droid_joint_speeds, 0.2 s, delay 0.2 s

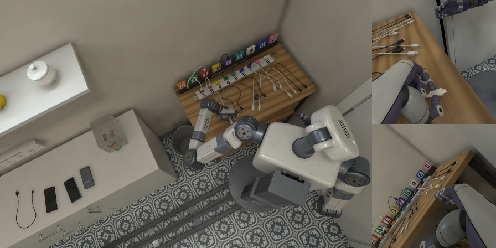R joints -25 12 -10 104 112 -45 -20, 346 -30 842, -3 100 2, 100 3 1, 96, tips 15 -12 123, 21 106 124, 4 106 125, -13 107 122, -28 104 102. L joints -47 31 38 125 88 -83 -44, 207 336 842, -26 -28 -92, -74 67 0, 2, tips 19 -34 106, 19 -57 108, 7 -44 67, -10 -40 59, -21 -40 54. Torso joints 723. Base. Camera -270 212 2256, 23 25 -94, 42 -90 -13

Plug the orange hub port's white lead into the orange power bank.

[0.00, 0.00, 0.00, 0.00, 0.00, 0.00, 0.00, 0.00, 0.000, 0.000, 0.000, 0.000, 0.000, 0.000, 0.000, 0.000, 0.000, 0.000, 0.000, 0.000, 0.000, 0.000, 0.000, -0.07, -0.07, 0.62, 0.06, -0.15, 0.12, -0.42, 0.99, 0.002, -0.010, -0.004, 0.002, 0.005, -0.001, 0.000, -0.003, -0.005, 0.000, 0.000, 0.000, 0.000, 0.000, 0.000, 0.000, 0.000, 0.000, 0.00]
